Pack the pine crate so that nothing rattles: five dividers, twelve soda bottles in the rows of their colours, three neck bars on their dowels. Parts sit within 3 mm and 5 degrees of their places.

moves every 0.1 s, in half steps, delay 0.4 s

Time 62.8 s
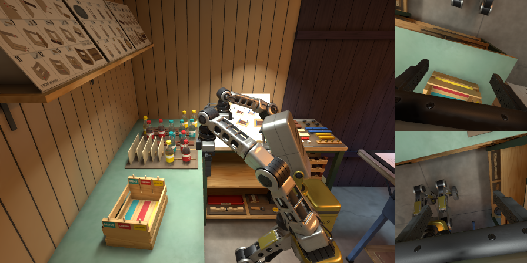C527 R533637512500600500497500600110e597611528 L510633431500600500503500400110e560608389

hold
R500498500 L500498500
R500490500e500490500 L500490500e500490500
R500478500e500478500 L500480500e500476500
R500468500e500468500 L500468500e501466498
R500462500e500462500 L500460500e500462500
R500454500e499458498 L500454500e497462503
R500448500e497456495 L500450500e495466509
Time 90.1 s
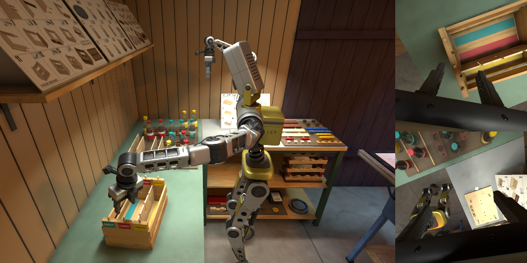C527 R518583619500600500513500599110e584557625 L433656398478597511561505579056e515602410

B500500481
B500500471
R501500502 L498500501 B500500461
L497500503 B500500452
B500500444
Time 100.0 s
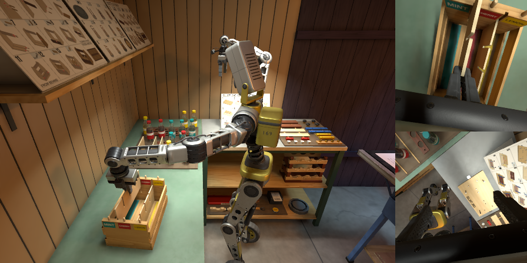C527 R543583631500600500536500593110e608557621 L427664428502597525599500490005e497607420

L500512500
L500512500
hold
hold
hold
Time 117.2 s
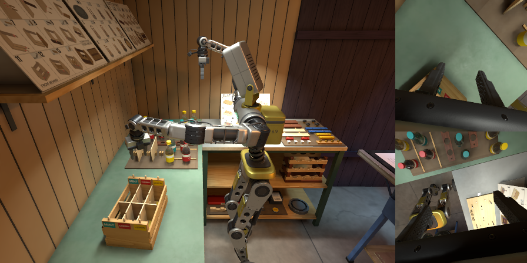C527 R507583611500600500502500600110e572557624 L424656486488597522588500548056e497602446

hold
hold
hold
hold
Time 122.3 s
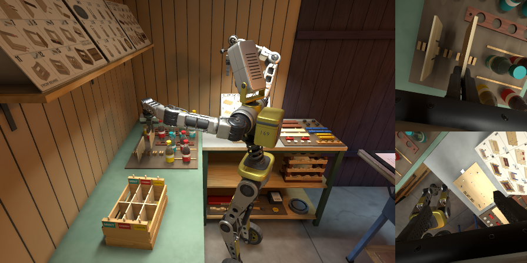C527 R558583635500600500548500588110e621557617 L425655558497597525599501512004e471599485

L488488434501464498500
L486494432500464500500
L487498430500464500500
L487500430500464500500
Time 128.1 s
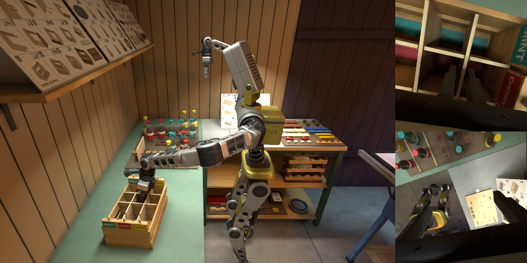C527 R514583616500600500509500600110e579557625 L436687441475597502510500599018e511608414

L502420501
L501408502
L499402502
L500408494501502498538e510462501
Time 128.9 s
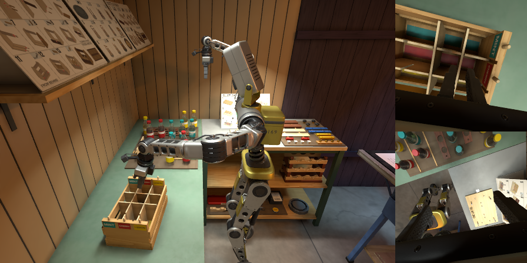C527 R514583616500600500509500600110e579557625 L435662441475597502510500599021e515598412

L505506433494534486500
L504504435494534486500
L504506435494534486500
L503506438493532488500
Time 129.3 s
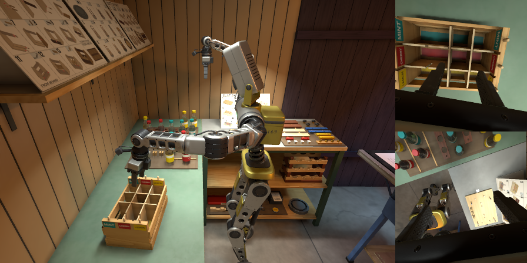C527 R514583616500600500509500600110e579557625 L436655430484599504530501595056e515598412

L502504449494526490500
L502502465496518493500
L501500482
hold
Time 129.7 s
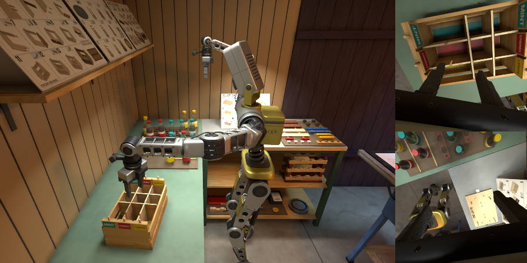C527 R514583616500600500509500600110e579557625 L437656415496600502553501585056e511600415

L500500500500500500500
hold
B500500499
B500500494
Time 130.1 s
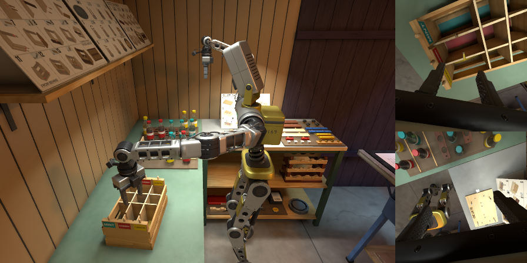C527 R514583616500600500509500600110e579557625 L438657409500600500562500578056e509601417

B500500486
L500500500 B500500476
L499500502 B500500465
R501500502 B500500456
L499500502 B500500448
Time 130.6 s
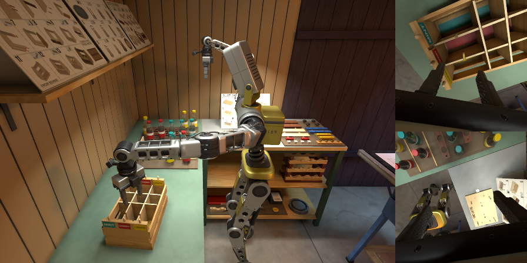C527 R515583617500600500510500599110e582557625 L436657411500600500563500577056e507601419

L499500502 B500500441
R502500501 L499500502500502500500 B500500434
L499500502 B500500429
B500500426
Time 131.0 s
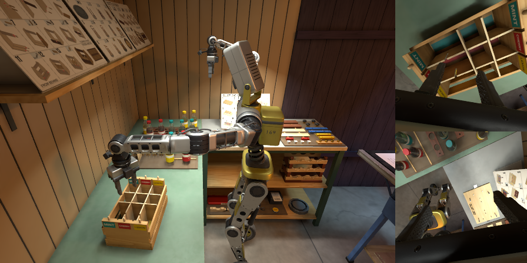C527 R527583624500600500522500598110e595557624 L424657429500600500572500569056e494601429

B500500424
B500500422
B500500423
B500500425
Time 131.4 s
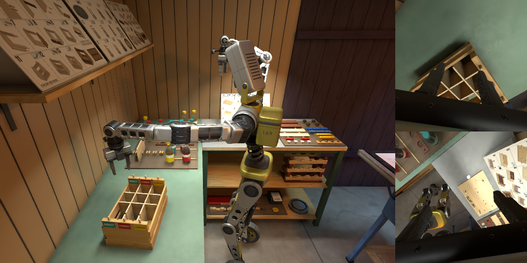C527 R550583633500600500542500591110e618557619 L408657464501600500585499552056e476601451

B500500428
B500500432
B500500438
B500500445
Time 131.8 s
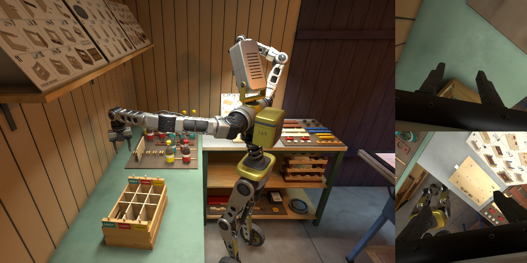C527 R578583637500600500562500578110e640557607 L400657506501600500595499530056e463601478

B500500452
R498500499 B500500461
L499500498 B500500471
B500500481
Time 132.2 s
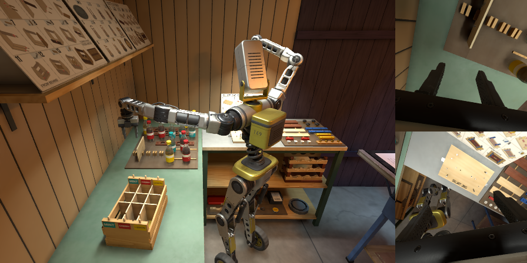C527 R604583635500600500578500563110e656557594 L401657547500600500600500508056e457601501

R498500499 L499500498 B500500491
L499500498
hold
hold
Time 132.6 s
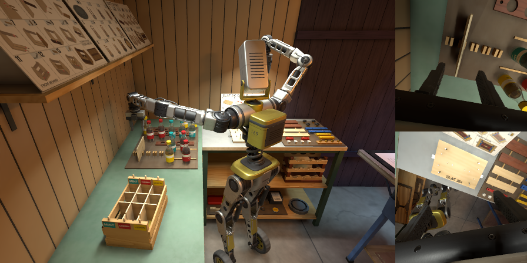C527 R614583633500600500583500555110e662557587 L404657563500600500600500499056e455601513

hold
L499524487500500500468
L499550475
L499572468500498500500
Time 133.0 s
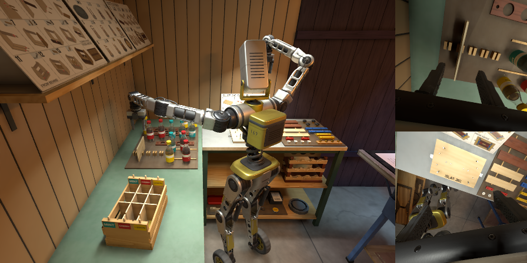C527 R615583632500600500584500555110e662557587 L404657564500600500600500499056e455601513

L498584470
L499588481
L500582492
L501564498
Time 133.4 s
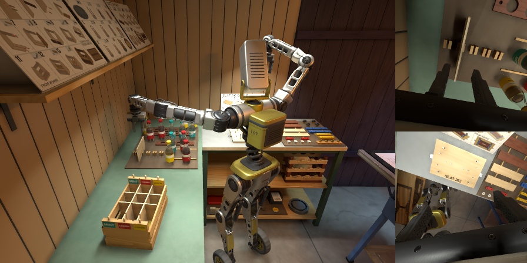C527 R615583632500600500584500555110e662557587 L404664561500600500600500499024e454605508

L500544500
L500522500
L500506500
hold
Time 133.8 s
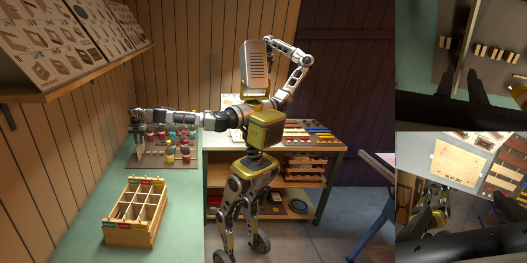C527 R615583632500600500584500555110e662557587 L404683557500600500600500499024e454612507

hold
L500500500499500502476
hold
hold
hold
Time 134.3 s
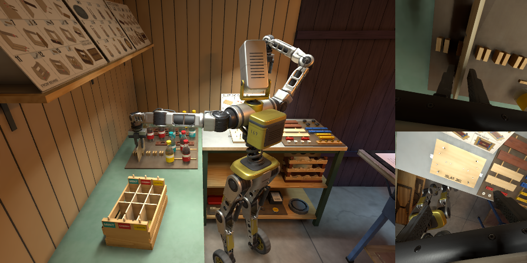C527 R615583632500600500584500555110e662557587 L404687557500600500600500499024e454613508

L500496500
L500478500
L500456500
L500438500
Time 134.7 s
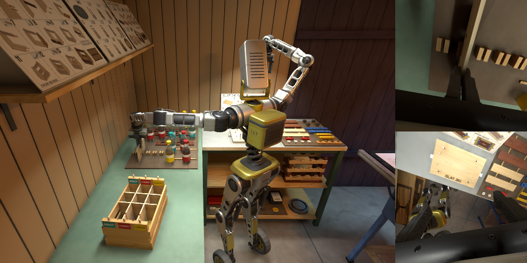C527 R615583632500600500584500555110e662557587 L404687557499600500600501499004e454613508

L500428500500498500500
L499416498501494498500
L498408493501490498500e504460495
L496406486500484500500
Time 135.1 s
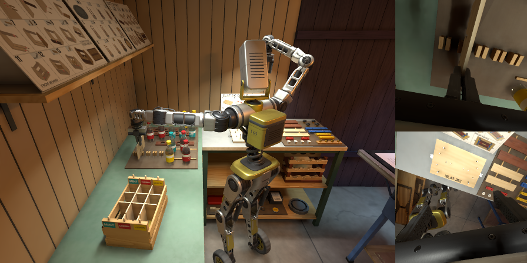C527 R615583632500600500584500555110e662557587 L404678557499600500600501499004e453610506

L495410482500476500500
L491430479498470499500
L490450478498466499500
L490466478500466500500
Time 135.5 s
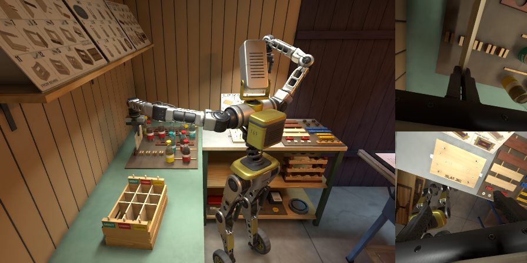C527 R615583632500600500584500555110e662557587 L404658556500600500600500507004e454602504

L490476476500466500500
L491484474500466500500
L490492476500468500500
L490498478500468500500
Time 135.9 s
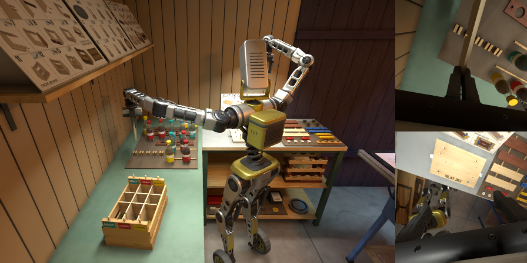C527 R615583633500600500584500555110e662557587 L401645550500600500594500535004e455597503

L491500479500470500500
L494500484500478500500
L495500488500484500500
hold
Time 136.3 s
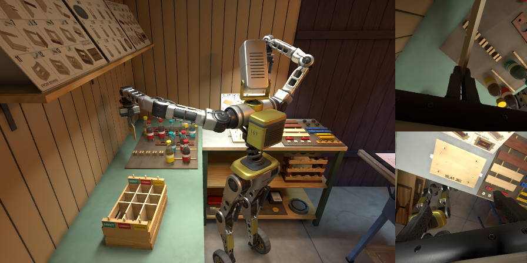C527 R615583632500600500584500555110e662557587 L399644545500600500582500557004e455597500

hold
L500500500500500500500
hold
B500500501
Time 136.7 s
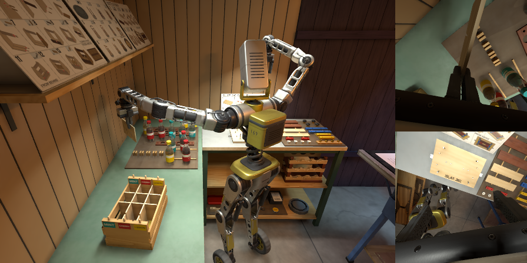C527 R615583632500600500584500555110e662557587 L398644543500600500576500565004e455597499

B500500506
B500500516
B500500528
R498500499 L499500498 B500500539
B500500549
R498500499 B500500557
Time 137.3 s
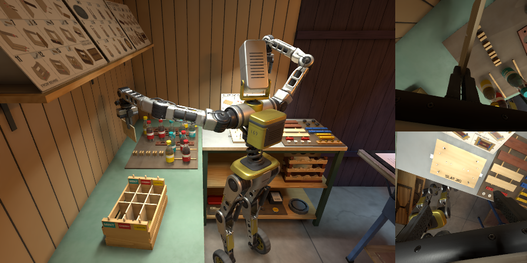C527 R613583633500600500583500556110e661557588 L398644540500600500575500566004e456597496

L501500498 B500500564
B500500570
L501500498 B500500574
R498500499 B500500576
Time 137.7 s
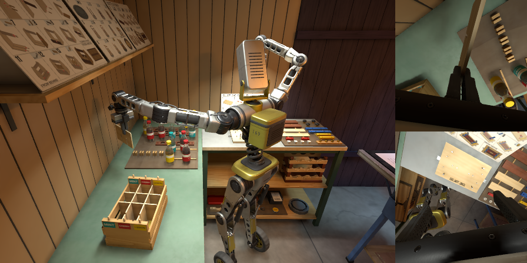C527 R598583636500600500575500566110e650557599 L397644516500600500566500575004e460597478

B500500576
R500500500 B500500574
B500500570
B500500565
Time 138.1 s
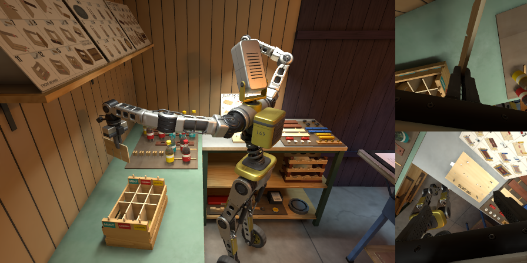C527 R572583637500600500559500581110e630557613 L403644475500600500548500588004e473597452

B500500559
B500500551
R502500501 B500500541
L499498502 B500500531
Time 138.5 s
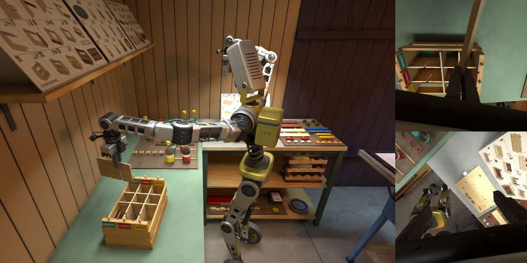C527 R546583632500600500539500592110e609557621 L417644437500600500527500596004e491597430

R501500502 B500500520
R501500502
L497500503
hold
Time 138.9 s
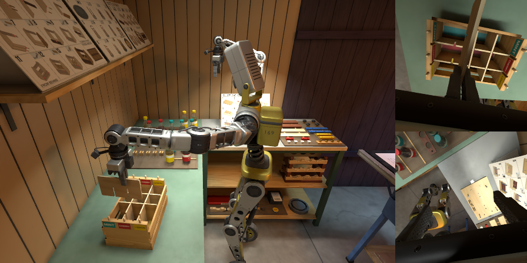C527 R530583626500600500525500597110e595557624 L431644413500600500512500599004e504597419

hold
hold
L498528501
L497556503
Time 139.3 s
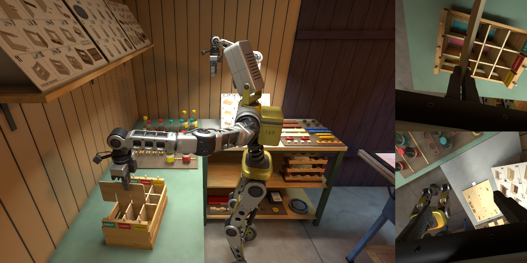C527 R528583625500600500523500597110e594557624 L434644411500600500510500599004e505597418

L498570501
L500572500
L502564501
L499552502
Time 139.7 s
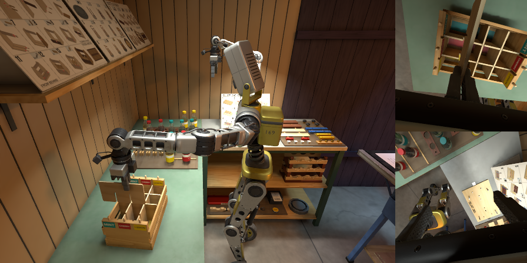C527 R528583625500600500523500597110e594557624 L433650411500600500510500600004e505600417

L500548500
L501558498
L499562498
L498560499
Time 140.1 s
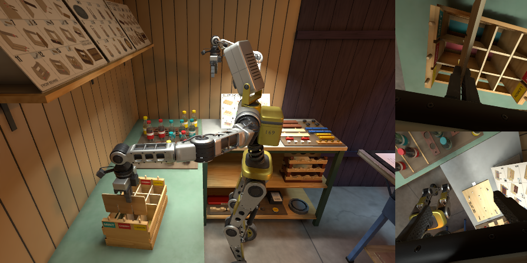C527 R528583625500600500523500597110e594557624 L433662411500600500510500600005e505605416

L496566501
L494570500
L496574499
L496576499
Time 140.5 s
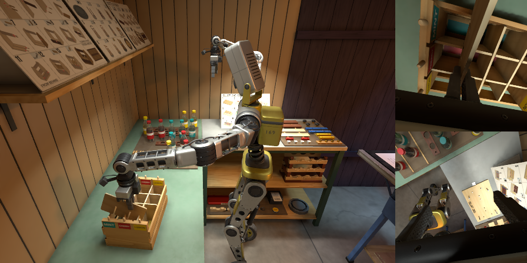C527 R529583625500600500523500597110e594557624 L434672411499600500510500600004e505609415

L494572498
hold
hold
hold
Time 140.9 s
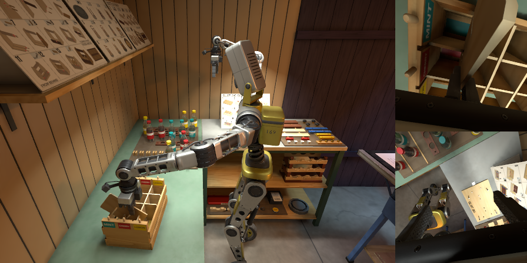C527 R530583626499600500523500597110e594557624 L434678411497600500509500600005e504611416

L498536499
L498522499501500498500
L500508500
L500498500500500500500
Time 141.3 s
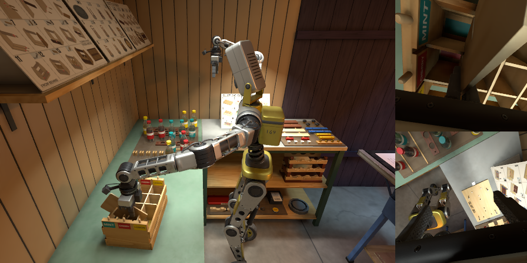C527 R530583626500600500523500597110e594557624 L433680411498600500509500600004e503612417

L500496500
L500498500500500500536
L500498500
hold
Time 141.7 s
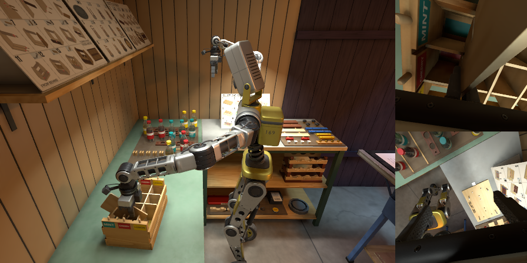C527 R528583625500600500523500597110e594557624 L433681411498600500509500600005e505611415

hold
L500496500
L498478501501500504500
L494460500502500509500e513478489
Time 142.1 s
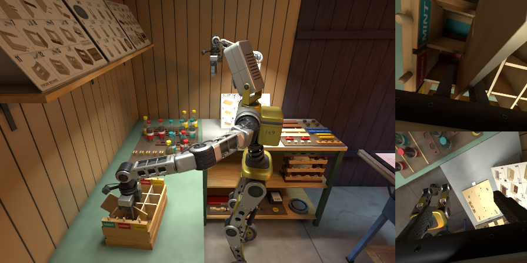C527 R528583625500600500523500597110e594557624 L433680411498600500509500600041e505611415

L489458501502500515500
L483464501502500523500
L481468501503500526500
L480468503502500528500
